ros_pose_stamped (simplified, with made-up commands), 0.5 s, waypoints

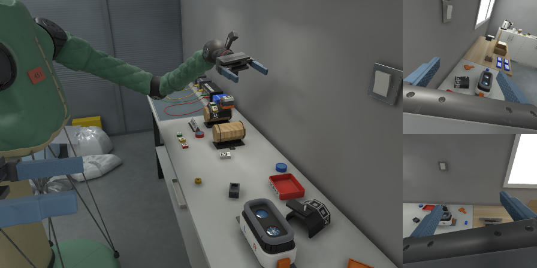R 502 -721 478, 96 27 -7, 28 -93 24, 110. L 826 -37 395, 49 -85 -19, -87 -49 -4, 110. Base. Camera 642 -1006 674, 2 89 -45, 100 -3 -2
right_pose: {position: {x: 0.5017, y: -0.7211, z: 0.4784}, orientation: {x: -0.708, y: -0.187, z: -0.681, w: 0.011}}
right_gripper: {position: 0.1100}
left_pose: {position: {x: 0.8264, y: -0.0371, z: 0.3950}, orientation: {x: 0.658, y: -0.402, z: 0.557, w: 0.308}}
left_gripper: {position: 0.1100}
base: {forward: 0.0000, left: 0.0000, turn_left: 0.000}

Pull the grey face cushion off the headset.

right_pose: {position: {x: 0.5015, y: -0.7213, z: 0.4784}, orientation: {x: -0.707, y: -0.188, z: -0.682, w: 0.011}}
left_pose: {position: {x: 0.8287, y: -0.2076, z: 0.2755}, orientation: {x: 0.699, y: -0.491, z: 0.439, w: 0.279}}
base: {forward: -0.0001, left: -0.0002, turn_left: 0.000}
